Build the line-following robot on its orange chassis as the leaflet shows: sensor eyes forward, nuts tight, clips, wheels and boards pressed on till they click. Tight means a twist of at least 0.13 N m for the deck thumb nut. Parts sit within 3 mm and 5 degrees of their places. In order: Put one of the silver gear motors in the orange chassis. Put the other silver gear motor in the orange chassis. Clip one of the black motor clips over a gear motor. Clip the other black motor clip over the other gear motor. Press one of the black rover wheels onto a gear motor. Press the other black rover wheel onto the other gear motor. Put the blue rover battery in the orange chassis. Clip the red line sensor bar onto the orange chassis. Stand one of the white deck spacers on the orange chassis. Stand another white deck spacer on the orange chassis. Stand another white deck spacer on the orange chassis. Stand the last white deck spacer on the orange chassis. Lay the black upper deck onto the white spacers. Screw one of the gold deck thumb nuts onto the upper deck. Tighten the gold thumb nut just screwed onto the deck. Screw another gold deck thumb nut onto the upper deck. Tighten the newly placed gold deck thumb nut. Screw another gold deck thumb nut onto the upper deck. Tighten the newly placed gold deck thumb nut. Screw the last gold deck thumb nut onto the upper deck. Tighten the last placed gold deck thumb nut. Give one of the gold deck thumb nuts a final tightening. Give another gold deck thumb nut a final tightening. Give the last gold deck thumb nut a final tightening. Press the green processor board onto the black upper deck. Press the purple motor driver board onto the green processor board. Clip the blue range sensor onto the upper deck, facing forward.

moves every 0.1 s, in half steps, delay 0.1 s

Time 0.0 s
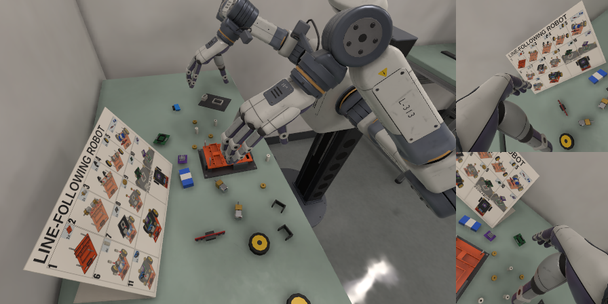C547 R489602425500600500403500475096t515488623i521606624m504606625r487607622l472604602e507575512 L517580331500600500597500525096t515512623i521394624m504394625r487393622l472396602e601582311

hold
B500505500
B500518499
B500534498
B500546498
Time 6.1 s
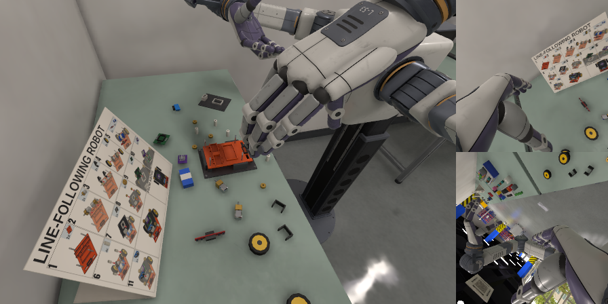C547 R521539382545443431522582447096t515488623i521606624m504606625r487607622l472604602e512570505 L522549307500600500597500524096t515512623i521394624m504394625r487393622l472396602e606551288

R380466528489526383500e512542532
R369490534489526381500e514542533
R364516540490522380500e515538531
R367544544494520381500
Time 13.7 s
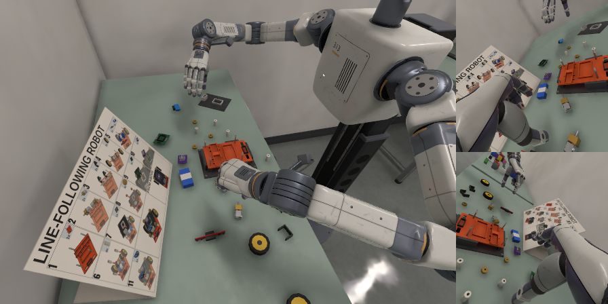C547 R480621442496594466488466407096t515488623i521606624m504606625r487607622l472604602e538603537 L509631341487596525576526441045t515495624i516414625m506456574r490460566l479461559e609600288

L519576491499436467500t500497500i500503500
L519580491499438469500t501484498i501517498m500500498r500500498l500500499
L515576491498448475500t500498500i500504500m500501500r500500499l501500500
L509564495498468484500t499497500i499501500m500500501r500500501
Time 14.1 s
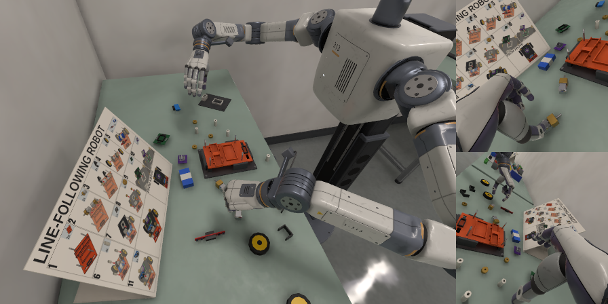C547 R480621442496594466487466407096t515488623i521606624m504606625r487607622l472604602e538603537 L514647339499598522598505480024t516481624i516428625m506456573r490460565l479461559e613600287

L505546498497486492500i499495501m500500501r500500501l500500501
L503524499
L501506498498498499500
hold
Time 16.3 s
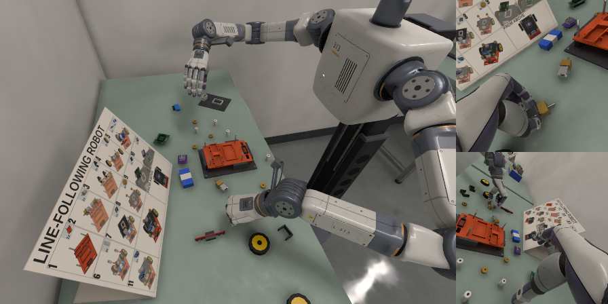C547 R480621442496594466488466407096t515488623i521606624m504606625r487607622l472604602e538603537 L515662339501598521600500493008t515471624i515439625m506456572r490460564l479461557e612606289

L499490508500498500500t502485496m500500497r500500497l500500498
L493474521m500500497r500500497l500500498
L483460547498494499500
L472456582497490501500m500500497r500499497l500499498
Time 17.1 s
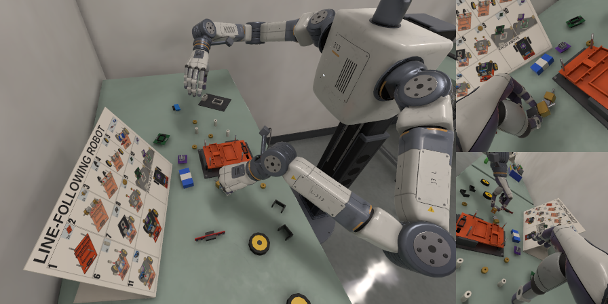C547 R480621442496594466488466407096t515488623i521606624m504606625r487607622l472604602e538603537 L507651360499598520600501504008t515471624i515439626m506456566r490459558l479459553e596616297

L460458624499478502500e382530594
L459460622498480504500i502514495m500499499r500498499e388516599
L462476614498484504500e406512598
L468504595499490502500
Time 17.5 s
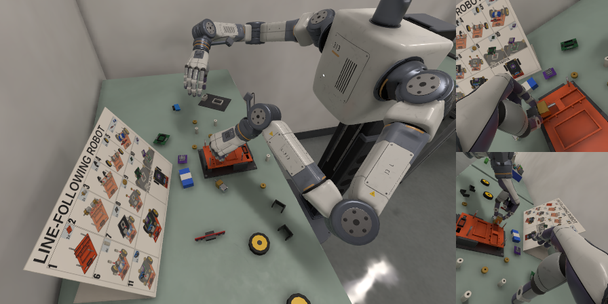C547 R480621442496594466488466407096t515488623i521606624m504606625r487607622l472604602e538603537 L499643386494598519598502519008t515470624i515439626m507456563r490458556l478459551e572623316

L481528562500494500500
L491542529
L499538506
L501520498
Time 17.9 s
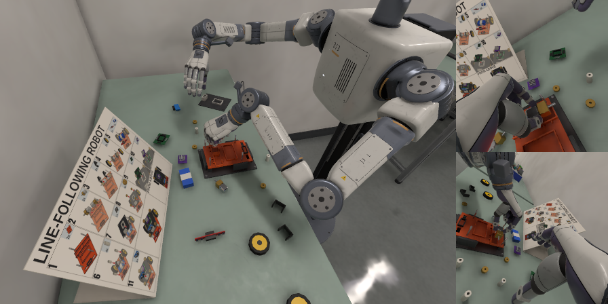C547 R480621442496594466488466407096t515488623i521606624m504606625r487607622l472604602e538603537 L494647400493598518597503524008t515471624i515439626m507455563r490457556l478459551e564626329

hold
hold
hold
L500500504501500513500
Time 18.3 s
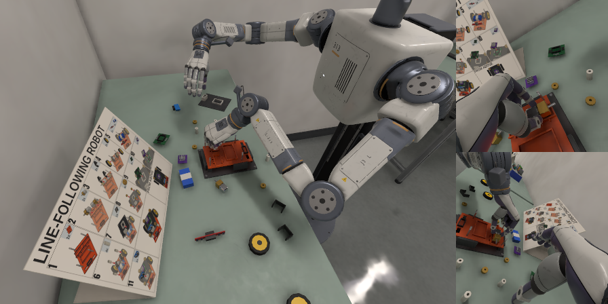C547 R480621442496594466488466407096t515488623i521606624m504606625r487607622l472604602e538603537 L494649400493598518597503524008t515471624i515439626m507455563r490457556l478459551e565627329

L503502508500500524500
L506504507499500522500
L504506502498500514500
L500506500
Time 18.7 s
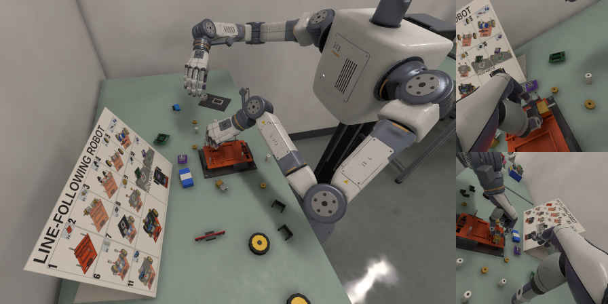C547 R480621442496594466488466407096t515488623i521606624m504606625r487607622l472604602e538603537 L494649401481597518596514524008t515471624i515439626m507455563r490457556l478459551e568629328

L500506500
L504504502
L506502501499500497500
L503502499501500492500
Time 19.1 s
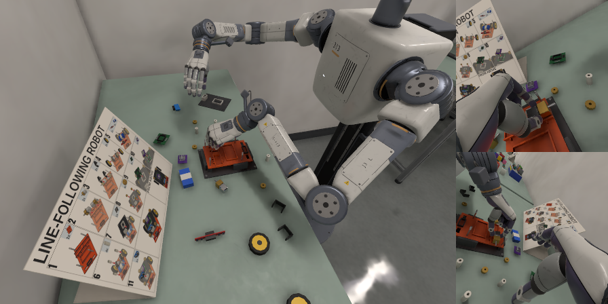C547 R480621442496594466487466407096t515488623i521606624m504606625r487607622l472604602e538603537 L494651401478596517596517524008t515471624i515439626m507455563r490457556l478459551e569630328

L496502498504500486500e487488501
L494502495504500482500
L492502492504500482500
L496502494503500488500
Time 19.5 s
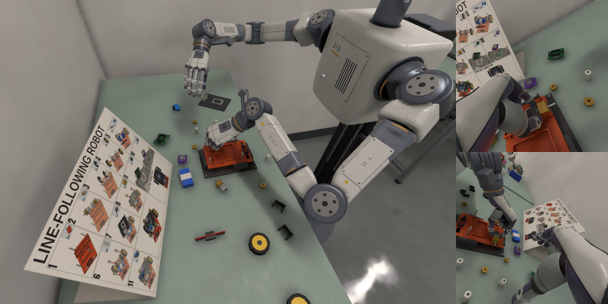C547 R480621442496594466487466407096t515488623i521606624m504606625r487607622l472604602e538603537 L494651400487597519597509524008t515470624i515439626m507455563r490457556l478459551e567629328

L499502497
hold
hold
L500506500
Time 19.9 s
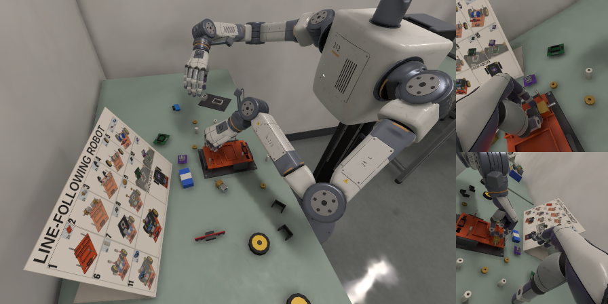C547 R480621442496594466488466407096t515488623i521606624m504606625r487607622l472604602e538603537 L494652400492598520597503524008t515471624i515439626m507455563r490457556l478459551e566628328

L500510500
L500508500
hold
hold
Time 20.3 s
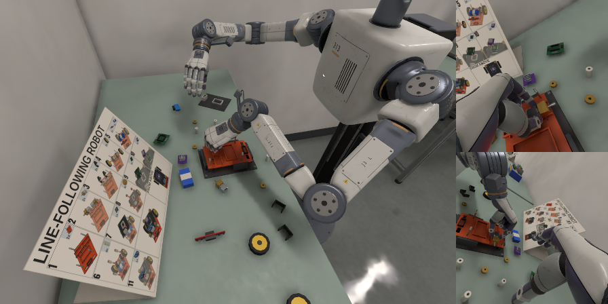C547 R480621442496594466488466407096t515488623i521606624m504606625r487607622l472604602e538603537 L494653400492598520597503524008t515470624i515439626m507455563r490457556l478459551e567629328

Lt500493498i501507498
Lt500501500i500501500
Lt500502500i500498500
Lt500504500i500496500
Lt500510500i500488499m500500502r500501502l500501501
Lt500511500i500486499m500500504r500503503l501503503
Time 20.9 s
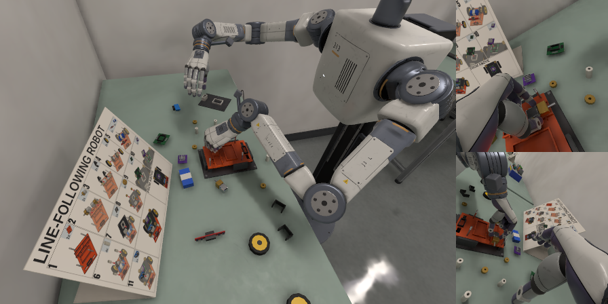C547 R480621442496594466488466407096t515488623i521606624m504606625r487607622l472604602e538603537 L494653400492598520597503524012t515473624i515436626m507455563r490457556l478459551e567629328

Lt500507500i500491500m500500506r500502506l501502505
Lt500502500m500500506r500501504
Lm500500506
Lm500501505r500500502l500500502
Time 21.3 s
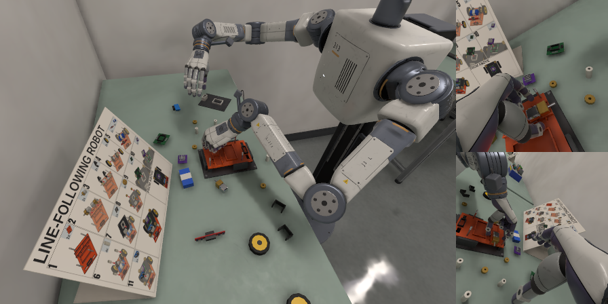C547 R480621442496594466488466407096t515488623i521606624m504606625r487607622l472604602e538603537 L494653400492598520597503524028t515483624i515424625m507455569r490459561l479461555e567629328

hold
Lr500500502l500500502
L500482500r500500502
L500454500r500500502l500500502
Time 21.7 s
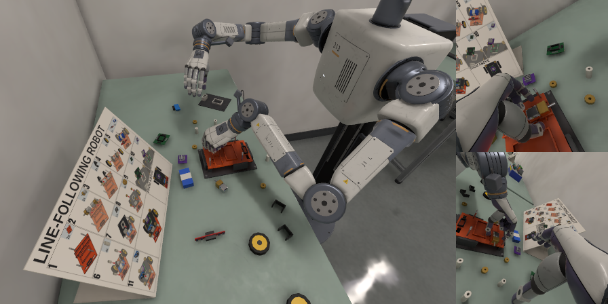C547 R480621442496594466488466407096t515488623i521606624m504606625r487607622l472604602e538603537 L494653400492598520597503524027t515482624i515424626m507456574r490459563l478461557e567629328

L505434478497494497500r500500502
L513432440492480492500
L522458402488466488500e503470464
L526498378482454486500e517480457
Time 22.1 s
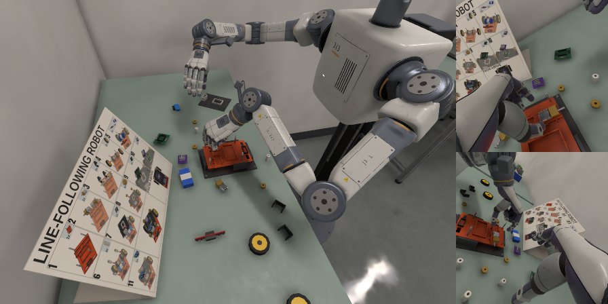C547 R480621442496594466487466407096t515488623i521606624m504606625r487607622l472604602e538603537 L495642395493598517595502530027t515482624i515424626m507456574r490459565l478461559e564624327

L528532372480452487500e531494459
L526550382481456489500e539504462
L520558410486468492500
L510562452492484494500
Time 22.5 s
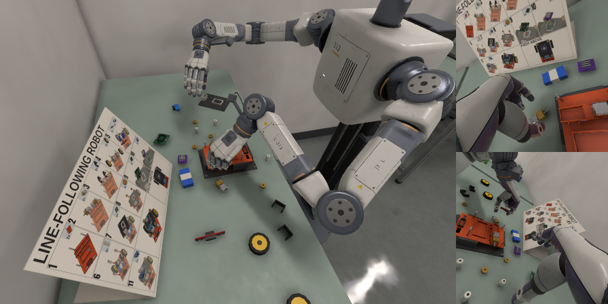C547 R480621442496594466487466407096t515488623i521606624m504606625r487607622l472604602e538603537 L501645369498600504581500558027t515482624i515424626m507456574r490459566l478461559e570622318

L504550482
L502526496
hold
hold
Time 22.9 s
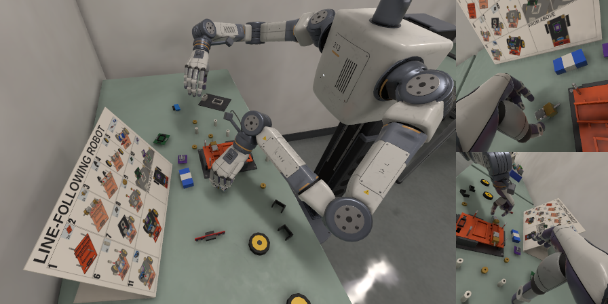C547 R480621442496594466487466407096t515488623i521606624m504606625r487607622l472604602e538603537 L503655363500600500577500564027t515482624i515424626m507456574r490459566l478461559e574625316

L499514502500494500500t500495500i500505500
L498528505500490500500
L498536505500492500500t500495500i500506500
L499530502499494502500t500496500i500506500
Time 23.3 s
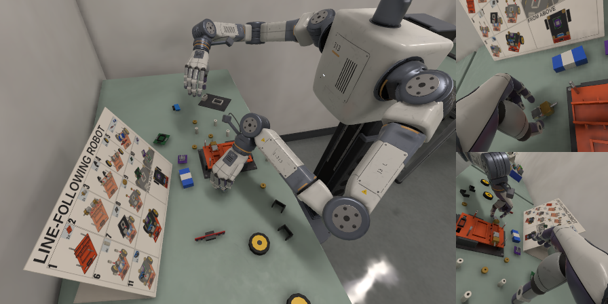C547 R480621442496594466488466407096t515488623i521606624m504606625r487607622l472604602e538603537 L502658363500600500574500567021t515478624i515429626m507456574r490459566l478461559e574626318

L500518500t500496500i500506500
L500506500t500496500i500506500
Lt500495500i500506500
Lt500495500i500506500
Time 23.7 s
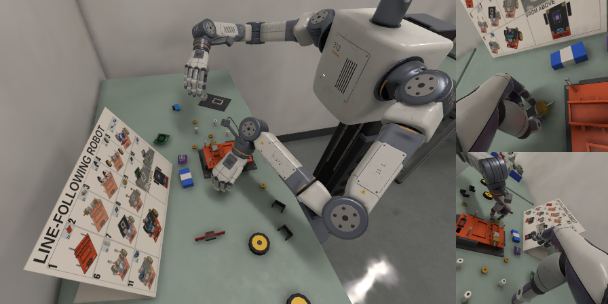C547 R480621442496594466488466407096t515488623i521606624m504606625r487607622l472604602e538603537 L502662363500600500573500569013t515474625i515435626m507456574r490459566l478461559e575628319

Lt500495500i500506500
Lt500497499i500505499
Lt501492498i502510497m500500498r500500499l501500499
Lt501487496i502514495m500500497r500500497l501499497
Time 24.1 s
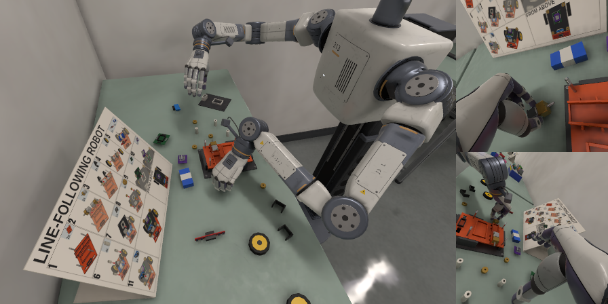C547 R480621442496594466488466407096t515488623i521606624m504606625r487607622l472604602e538603537 L502662363500600500573500569009t515472625i515438626m507456574r490459566l478461559e575628319

Lt501485496i502514495m500500497
Lt501483495i502515495m500500497r500500497l501500497
Lm500500497r500500497l500500498
L500488500500504500500m500500497l500500498
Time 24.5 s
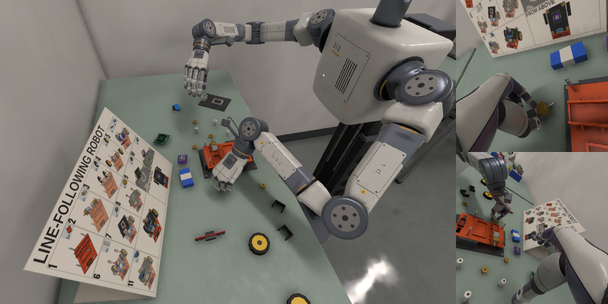C547 R480621442496594466488466407096t515488623i521606624m504606625r487607622l472604602e538603537 L502662363500600500573500569008t515471624i515440626m507456570r490459562l479460556e575628319

L501468503500510500500t502484496m500500497r500500497l500500498
L499456508500528500500e495472476
L496460514500554500500m500500497r500499497l500499498
L498470514498572499500
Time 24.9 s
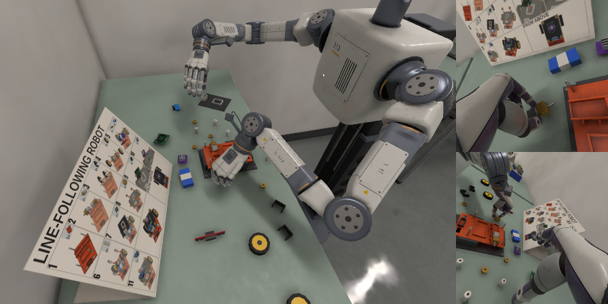C547 R480621442496594466488466407096t515488623i521606624m504606625r487607622l472604602e538603537 L502656365500600500582500557008t515471625i515439626m507456567r490460559l479460554e574626316

L500476515500580500500m500500497l500499498
L497478516500580500500r499499498
L497480516500580500500
L497482516501580498500
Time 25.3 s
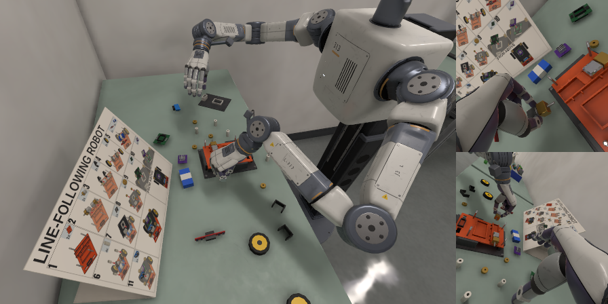C547 R480621442496594466488466407096t515488623i521606624m504606625r487607622l472604602e538603537 L502651368500600499600500505008t515471625i515439626m507456564r490458557l478459551e579618307

L497484516501580498500e509462469
L497484516502580501500e501462478
L498486514502578501500
L496486514500578500500
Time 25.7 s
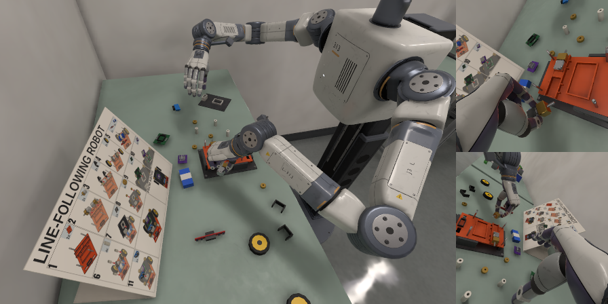C547 R480621442496594466488466407096t515488623i521606624m504606625r487607622l472604602e538603537 L501647371500600498587499450008t515471625i515439626m507456564r490458556l478459551e580611302

L495486515501580498500
L497486516501580498500
L497488516501580498500
L497486516500580500500
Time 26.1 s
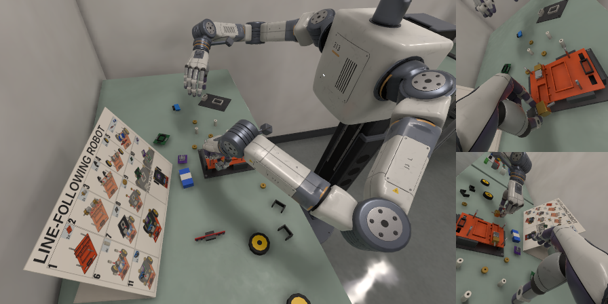C547 R480621442496594466487466407096t515488623i521606624m504606625r487607622l472604602e538602537 L501645374500600498546499411008t515471625i515439626m507456563r490458556l478459551e575606303

L497486516500580500500
L497486516498580499500
L497486516498580499500
L497486516499580497500
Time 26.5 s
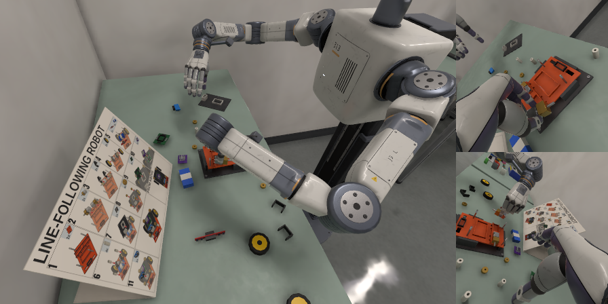C547 R480621442496594466488466407096t515488623i521606624m504606625r487607622l472604602e538602537 L500642378499600498491498400008t515471625i515439626m507456563r490458556l478459551e564605311

L497486516499580497500
L496484518498580499500
L497486523498580499500e443466569
L496490524496578498500e445446565
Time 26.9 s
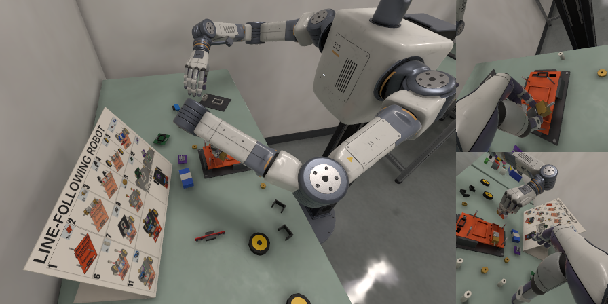C547 R480621442496594466488466407096t515488623i521606624m504606625r487607622l472604602e538602537 L500639381499600499438498422008t515471625i515439626m507456563r490458556l478459551e552601323

L496494529496578498500e447424564
L495508526498570499500e457432562
L497534521498556499500e471462555
L499552513498536499500e483496543
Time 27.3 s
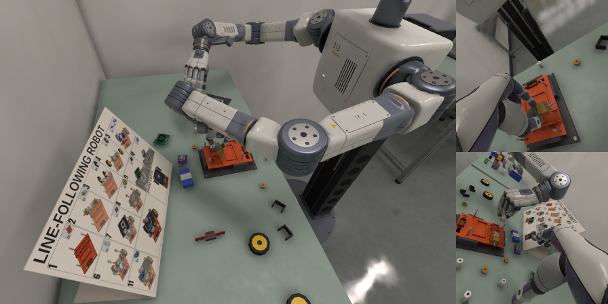C547 R480621442496594466488466407096t515488623i521606624m504606625r487607622l472604602e538603537 L499639387499600498407498463008t515471625i515439626m507456563r490458556l478459551e541588337

L498554505
L498540499500504500500
L501522498
hold
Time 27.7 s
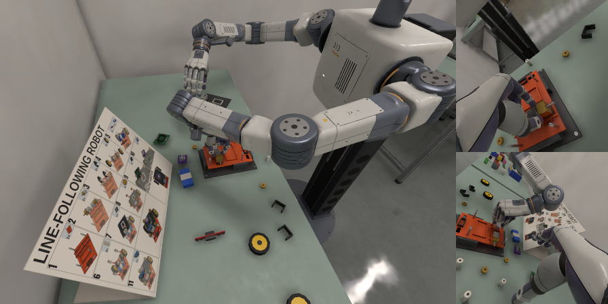C547 R480621442496594466488466407096t515488623i521606624m504606625r487607622l472604602e538603537 L498649388499600497403498474008t515471625i515439626m507456563r490458556l478459551e540590343

hold
hold
hold
L502500496499498513500
L504502495497498521500
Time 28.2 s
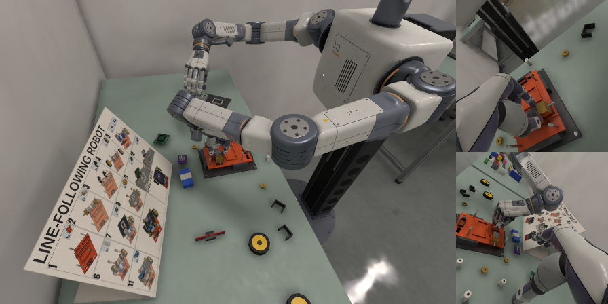C547 R480621442496594466488466407096t515488623i521606624m504606625r487607622l472604602e538603537 L498649388499600497403498474008t515471625i515439626m507456563r490458556l478459551e540590343

L506504496497500521500
L503506497499500513500
L501506498
L500506500
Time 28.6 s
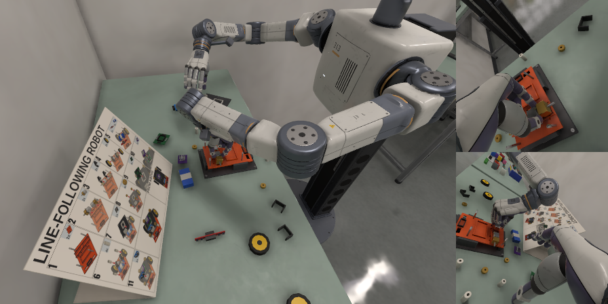C547 R480621442496594466488466407096t515488623i521606624m504606625r487607622l472604602e538603537 L499650387486599495405485474008t515471625i515439626m507456563r490458556l478459551e542589336

L504504502
L505502502
L504500502501500492500
L498502499503500484500
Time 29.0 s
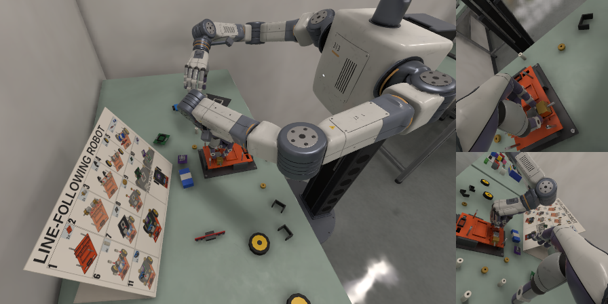C547 R480621442496594466487466407096t515488623i521606624m504606625r487607622l472604602e538603537 L499651387486599495405485474008t515471625i515439626m507456563r490458556l478459551e542590336

L492502503504500480500
L491502505504500482500
L494502504503500488500
L497504501
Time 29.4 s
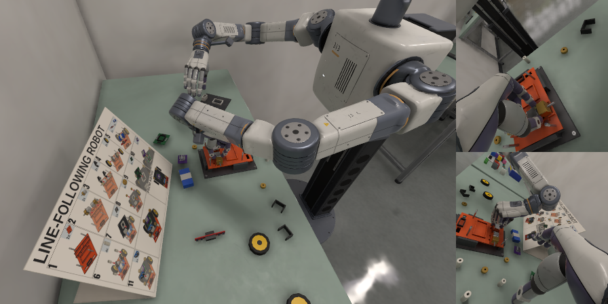C547 R480621442496594466487466407096t515488623i521606624m504606625r487607622l472604602e538603537 L498651388498600498404497473008t515471625i515440626m507456563r490458556l478459551e540592342

hold
hold
hold
L500504500499500502500
L500506500
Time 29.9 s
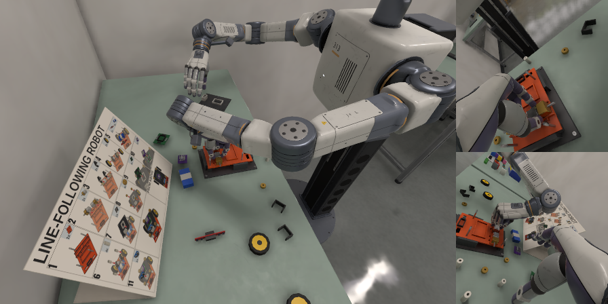C547 R480621442496594466488466407096t515488623i521606624m504606625r487607622l472604602e538603537 L498652388500600499404499473008t515471625i515440626m507456563r490458556l478459551e540592343

L500506500
hold
hold
Lt501488497i502512496m500499499r500499500l500499500
